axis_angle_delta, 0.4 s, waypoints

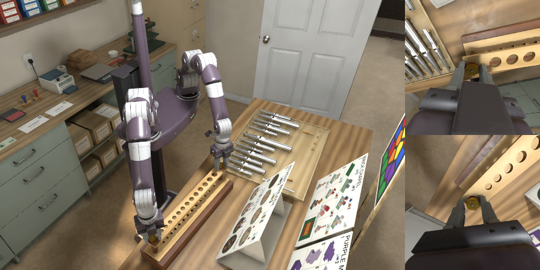R 333 -556 160, 1 0 -100, 68 73 1, 37. L 396 -96 159, 0 0 -100, -49 -87 0, 37. Base. Camera 784 -1009 1147, -36 68 -63, 88 47 0

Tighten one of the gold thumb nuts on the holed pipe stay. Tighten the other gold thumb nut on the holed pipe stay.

right position: 0.0 0.0 0.0; rotation: 0.00 0.00 1.00 49.2
left position: 0.0 0.0 0.0; rotation: 0.00 0.00 1.00 48.5
